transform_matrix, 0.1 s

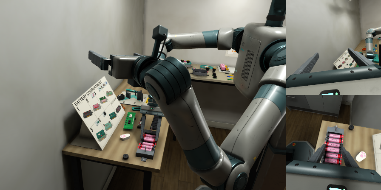R 532 40 894, 7 51 -86, 99 -13 0, 68. L 641 348 1398, 56 -83 -7, -83 -55 -13, 128. Camera 519 934 1556, 6 -90 -42, -100 -8 4
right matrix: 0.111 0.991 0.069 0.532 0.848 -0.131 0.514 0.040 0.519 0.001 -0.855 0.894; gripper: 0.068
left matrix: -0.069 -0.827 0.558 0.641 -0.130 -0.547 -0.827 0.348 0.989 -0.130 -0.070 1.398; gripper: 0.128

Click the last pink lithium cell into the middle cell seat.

right matrix: 0.111 0.991 0.069 0.532 0.848 -0.130 0.514 0.040 0.519 0.001 -0.855 0.894; gripper: 0.083
left matrix: -0.070 -0.827 0.558 0.641 -0.131 -0.547 -0.827 0.348 0.989 -0.131 -0.070 1.398
